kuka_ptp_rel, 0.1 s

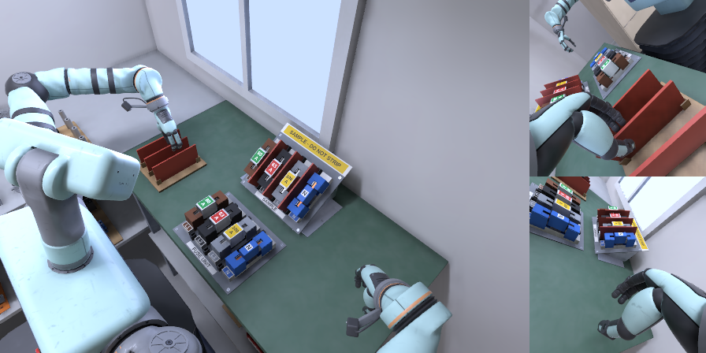R joints 73 114 -54 111 -68 67 128, 459 -365 152, 0 0 -100, 67 74 0, 37, tips 12 14 104, 18 64 105, 3 65 105. L joints 100 102 -91 106 -62 80 79, 441 332 81, 0 0 -100, 1 100 0, 22, tips 13 -21 104, 18 -56 105, 3 -56 105. Torso joints 155. Base. Camera 145 -424 803, 44 49 -76, 74 -67 0

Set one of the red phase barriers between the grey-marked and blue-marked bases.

R: GRIP(37.0)
L: PTP_REL {A1 -0.02, A2 -0.09, A3 0.01, A4 -0.02, A5 0.01, A6 -0.07, A7 0.07}
L: GRIP(16.4)
